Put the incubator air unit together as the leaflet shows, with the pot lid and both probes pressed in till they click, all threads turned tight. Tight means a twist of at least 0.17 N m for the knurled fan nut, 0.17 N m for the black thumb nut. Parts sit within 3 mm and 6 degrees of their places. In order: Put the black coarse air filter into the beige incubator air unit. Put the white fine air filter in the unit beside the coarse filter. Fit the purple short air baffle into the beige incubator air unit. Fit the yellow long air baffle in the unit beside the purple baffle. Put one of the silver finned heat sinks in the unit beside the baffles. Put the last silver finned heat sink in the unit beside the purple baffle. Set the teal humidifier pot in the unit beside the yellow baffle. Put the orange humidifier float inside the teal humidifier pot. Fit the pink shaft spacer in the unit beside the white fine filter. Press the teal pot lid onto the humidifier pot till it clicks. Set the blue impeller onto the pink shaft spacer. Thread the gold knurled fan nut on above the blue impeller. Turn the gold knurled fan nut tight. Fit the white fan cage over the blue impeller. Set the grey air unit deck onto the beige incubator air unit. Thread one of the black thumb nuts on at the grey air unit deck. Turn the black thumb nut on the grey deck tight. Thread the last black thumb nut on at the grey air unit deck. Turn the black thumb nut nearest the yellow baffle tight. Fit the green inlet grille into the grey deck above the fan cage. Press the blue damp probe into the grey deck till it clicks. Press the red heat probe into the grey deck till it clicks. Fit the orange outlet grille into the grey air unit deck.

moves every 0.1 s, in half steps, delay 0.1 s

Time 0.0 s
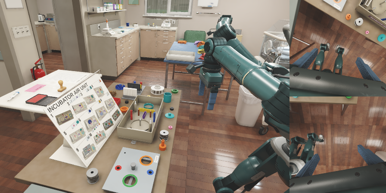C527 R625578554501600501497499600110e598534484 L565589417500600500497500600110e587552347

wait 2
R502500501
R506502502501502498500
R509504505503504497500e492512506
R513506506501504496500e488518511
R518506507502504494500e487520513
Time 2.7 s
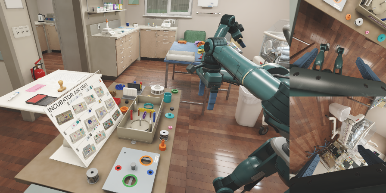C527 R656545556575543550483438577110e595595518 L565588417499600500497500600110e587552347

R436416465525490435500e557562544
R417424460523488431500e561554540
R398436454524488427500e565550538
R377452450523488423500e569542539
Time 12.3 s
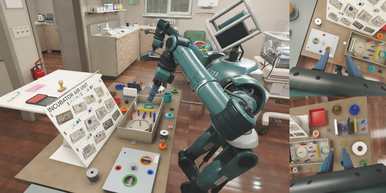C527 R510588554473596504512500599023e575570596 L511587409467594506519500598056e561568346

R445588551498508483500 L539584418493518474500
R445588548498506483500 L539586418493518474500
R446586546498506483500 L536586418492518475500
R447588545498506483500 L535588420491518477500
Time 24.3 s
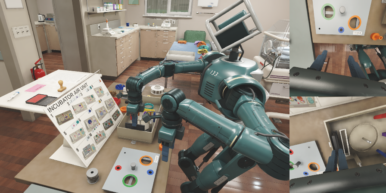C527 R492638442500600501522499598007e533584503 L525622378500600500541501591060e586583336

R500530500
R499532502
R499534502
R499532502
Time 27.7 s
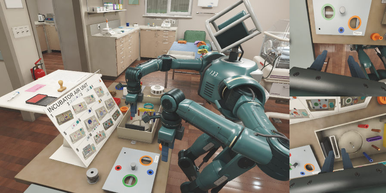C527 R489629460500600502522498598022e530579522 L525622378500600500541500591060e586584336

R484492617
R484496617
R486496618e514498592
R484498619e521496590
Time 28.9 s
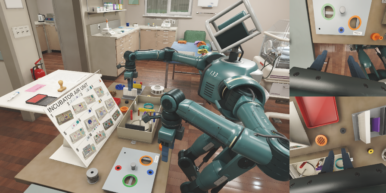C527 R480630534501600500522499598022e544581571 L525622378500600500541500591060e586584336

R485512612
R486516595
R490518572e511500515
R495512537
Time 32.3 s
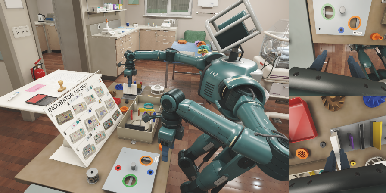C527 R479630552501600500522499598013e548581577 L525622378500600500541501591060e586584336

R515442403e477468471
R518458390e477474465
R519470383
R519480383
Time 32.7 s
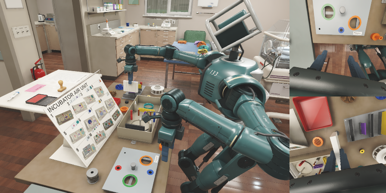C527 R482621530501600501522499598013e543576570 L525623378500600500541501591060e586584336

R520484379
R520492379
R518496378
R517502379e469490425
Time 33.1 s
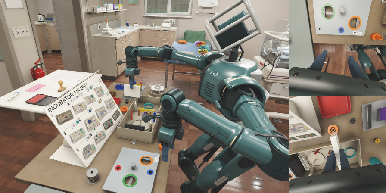C527 R486618505501600501522499598013e537575557 L525622378500600500541501591060e586583336

R517506382498500499500
R520508382
R520514379
R519518380500500500500
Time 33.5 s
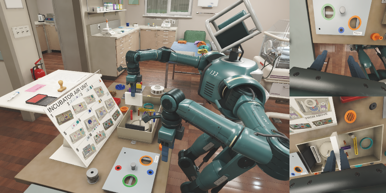C527 R489620480502600501522499598013e531575540 L525622378500600499541501591060e586583336

R518524385e489504403
R518532385e497510404
R517540392e503516409
R515550413
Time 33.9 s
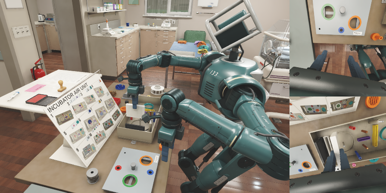C527 R493626456502600501522498598013e530577519 L525622378500600500541501591060e586583336

R509552442
R503534471
hold
hold
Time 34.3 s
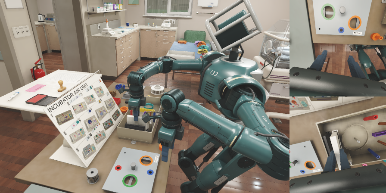C527 R494633448501600501522499598013e531581512 L525622378500600500541501591060e586583336

hold
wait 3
R500500503
hold
hold
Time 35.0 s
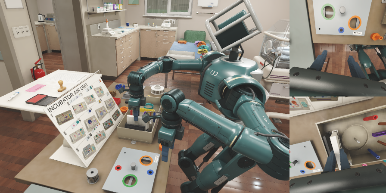C527 R494633449501600501522499598013e531581513 L525622378500600500541501591060e586583336

hold
R501508498
R501516498499500502500
R501520498
R500518500
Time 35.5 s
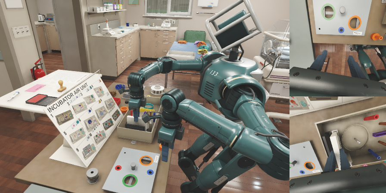C527 R494636449501600500522499598013e531582513 L525622378500600500541501591060e586583336

R500510500
hold
hold
R500510500
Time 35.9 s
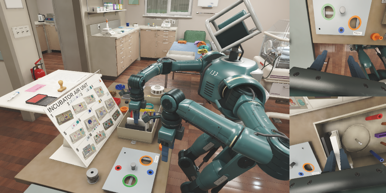C527 R494637449501600501522499598013e531583513 L525622378500600500541501591060e586583336

R500520500
R500528500
R500528500
R500522500
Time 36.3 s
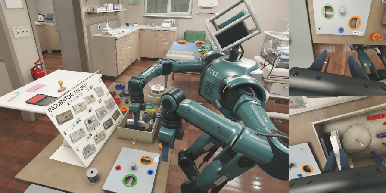C527 R494641449500600500522500598013e531585513 L525622378500600500541501591060e586583336

hold
R500504500
R500498500
hold
hold
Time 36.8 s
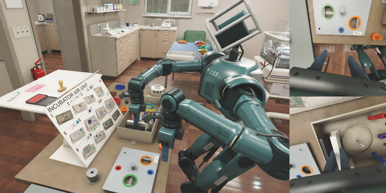C527 R494641449500600501522499598013e531585513 L525623378500600500541501591060e586583336

R500498500500500500510
R500498500500500500508
hold
hold
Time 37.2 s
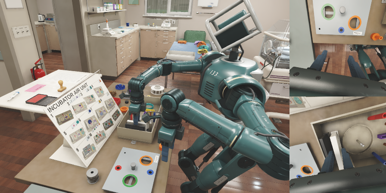C527 R494641449500600501522499598021e531585513 L525622378500600500541501591060e586583336

R500496500
R500478500
R499460507
R497460539e495472540
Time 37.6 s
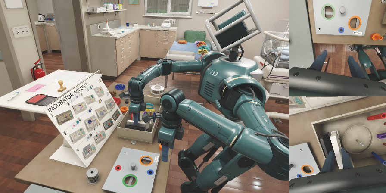C527 R494638449500600501522499598021e531583514 L525622378500600500541501591060e586583336

R490472578
R486484608
R487492616
R485496622
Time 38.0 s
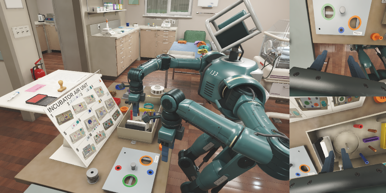C527 R492633465500600500522500598021e530581532 L525622378500600500541500591060e586583336

R485498622501500498500e516494599
R486500623
R486500621
R486502621
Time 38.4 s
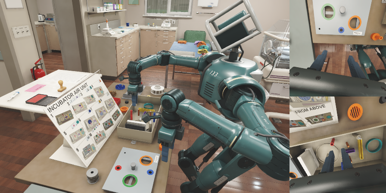C527 R489632491501600500522499598021e534580553 L525622378500600500541500591060e586584336

R486504621
R486504621e535500571
R486504621e536496563
R485504622
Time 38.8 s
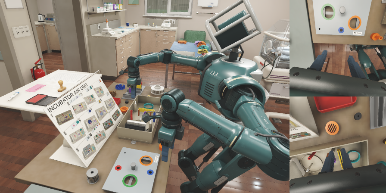C527 R487633516501600500522499598021e542581568 L525622378500600500541500591060e586583336

R485506622
R486508621
R487510619
R486510621e530500533
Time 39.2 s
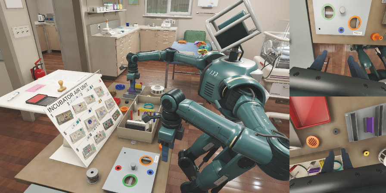C527 R484634542502600500522500598021e549583578 L525622378500600500541500591060e586583336

R486512618
R486516598
R490518575
R495512540
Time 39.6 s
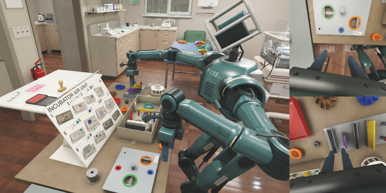C527 R481638564502600500522500598021e553584582 L525622378500600500541501591060e586583336

hold
R500500500
hold
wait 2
R500500497
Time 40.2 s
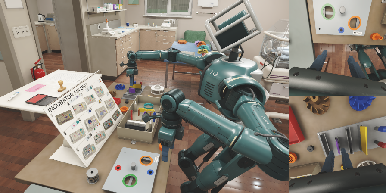C527 R481638567502600500522499598021e553584582 L525622378500600500541501591060e586583336

hold
hold
hold
R500522500500502500500
R499544502
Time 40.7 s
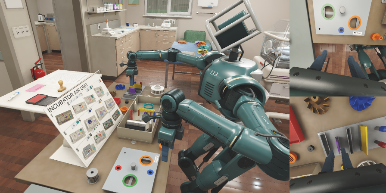C527 R481639567502600500522500598021e553585582 L525622378500600500541501591060e586583336

R500554503
R499546502
R500526500
R500510500
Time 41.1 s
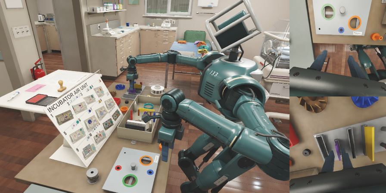C527 R481649567502600500523499597021e553589582 L525622378500600500541501591060e586583336

hold
hold
hold
hold
R500498500500500500479
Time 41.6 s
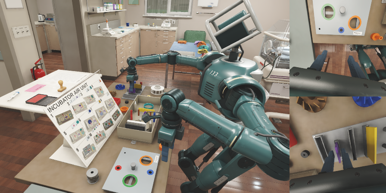C527 R481649567502600500523499597021e553589582 L525622378500600500541501591060e586583336

hold
hold
hold
hold
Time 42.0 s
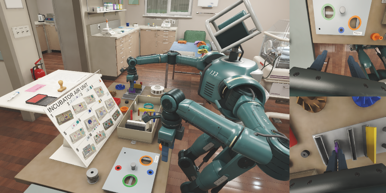C527 R481649568502600500523499597004e553589582 L525622378500600500541501591060e586583336

hold
R500488500
R500466500
R503444487500492500500e500470503
R511430465500480500500
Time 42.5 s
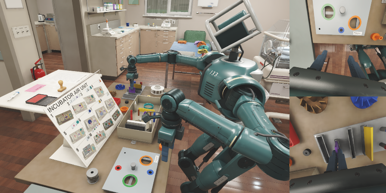C527 R481643567501600500521500598004e553586582 L525622378500600500541501591060e586583336

R520432438500466500500
R527444414500450500500
R532460399500440500500
R533474395501438498500
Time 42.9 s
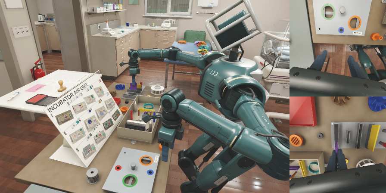C527 R486631550501600501488499599004e553581582 L525622378500600500541501591060e586583336

R532482392500436497500e478490477
R532488392498436499500e475486471
R535494392498436499500
R534500393500438500500
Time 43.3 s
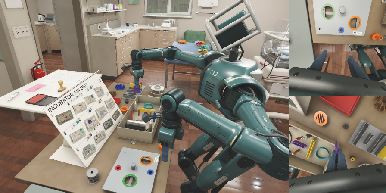C527 R493628528502600501444500583004e548579576 L525623378500600500541501591060e586584336

R533502395500438500500
R532510392498438499500
R534518390498438499500
R533530395500438500500e466510444
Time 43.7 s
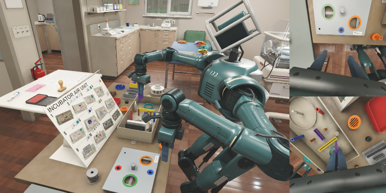C527 R500630505502600501414501550004e541580566 L525622378500600500541501591060e586584336

R528542409500446500500e471516447
R521552434499462502500e479524459
R511544465497480500500e490522481
R504524485498490499500
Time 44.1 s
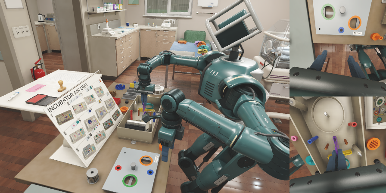C527 R504639491501600501403501523004e536584557 L525623378500600500541501591060e586583336

hold
hold
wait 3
R500500503
hold
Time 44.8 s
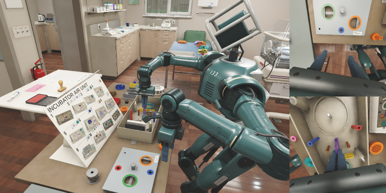C527 R504640491502600501402502522004e536585557 L525622378500600500541501591060e586583336

hold
hold
R500508500
R502516501
R502518501
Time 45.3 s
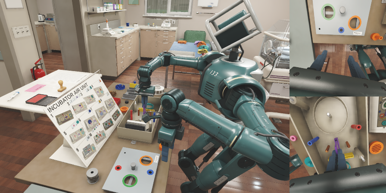C527 R504641491502600501402502522004e536586557 L525622378500600500541501591060e586583336

R500514500
R500510500
hold
hold
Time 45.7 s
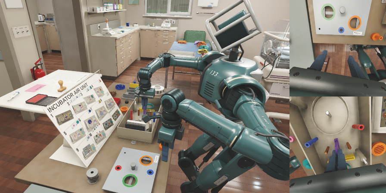C527 R505644491502600501402502522004e536587558 L525622378500600500541501591060e586583336

hold
R500508500
R500516500
R500520500
R500516500
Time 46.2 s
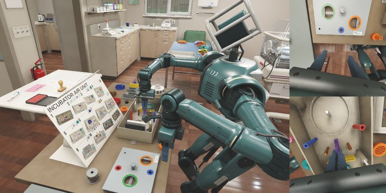C527 R505646491502600501402502522004e536588557 L525622378500600500541501591060e586583336

hold
R500498500
hold
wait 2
R499500502500500500517
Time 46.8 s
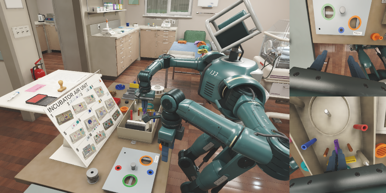C527 R505647491502600501402502522004e536588557 L525622378500600500541501591060e586583336

hold
hold
hold
hold
